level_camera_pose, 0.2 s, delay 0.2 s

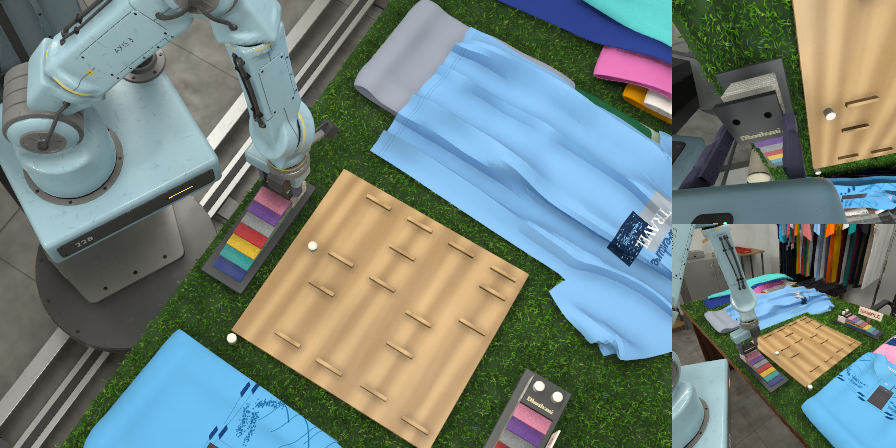R -38 1345 637, 8 100 -5, 84 -9 -53, 57. Base. Camera 2179, 2 92 39, 100 -2 0
R491836409508600495584491447057 B500500500

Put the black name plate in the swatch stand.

R491838409508600495585491447047
